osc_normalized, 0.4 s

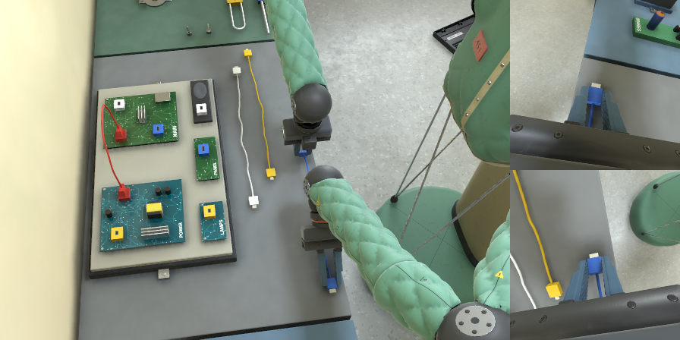R 565 22 37, 0 -14 -99, -100 -1 0, 21. L 563 364 17, 2 76 -65, 100 -2 1, 21. Base. Camera 786 827 1131, -7 -57 -82, -99 13 -1

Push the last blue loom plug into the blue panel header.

[0.163, -0.019, 0.154, 0.150, -0.148, -0.345, 1.00, 0.077, -0.243, 0.211, -0.245, -0.236, 0.240, 1.00, 0.000, 0.000, 0.000]
